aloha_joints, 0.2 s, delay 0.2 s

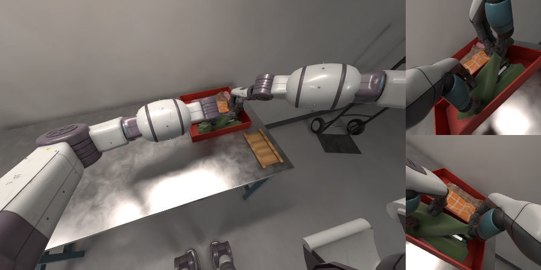R joints 99 68 -105 111 43 -44 60, 687 -337 103, 3 0 -100, 99 10 3, 0, tips 22 54 151, 32 70 154, 6 67 153. L joints 82 14 -89 97 28 -73 78, 656 -199 55, -1 -7 -100, -98 22 -1, 31, tips 22 -33 153, 30 -84 154, 6 -84 154. Torso joints 512. Base. Head -14 54. Camera 164 -18 673, 56 -14 -81, -25 -97 0
[1.424, 0.253, -1.555, 1.702, 0.491, -1.280, 1.363, 0.26, 0.022, -0.033, 0.153, 0.030, -0.084, 0.154, 0.006, -0.084, 0.154, 1.736, 1.183, -1.824, 1.940, 0.746, -0.776, 1.049, 0.00, 0.022, 0.054, 0.151, 0.032, 0.070, 0.154, 0.006, 0.067, 0.153, 0.512, 0.000, 0.000, 0.000, -0.250, 0.951]

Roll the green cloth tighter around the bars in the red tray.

[1.431, 0.251, -1.566, 1.691, 0.496, -1.266, 1.368, 0.11, 0.022, -0.046, 0.150, 0.030, -0.076, 0.152, 0.006, -0.079, 0.153, 1.736, 1.183, -1.824, 1.940, 0.746, -0.776, 1.048, 0.00, 0.025, 0.077, 0.140, 0.029, 0.049, 0.145, 0.007, 0.059, 0.149, 0.512, 0.000, 0.000, 0.000, -0.248, 0.951]
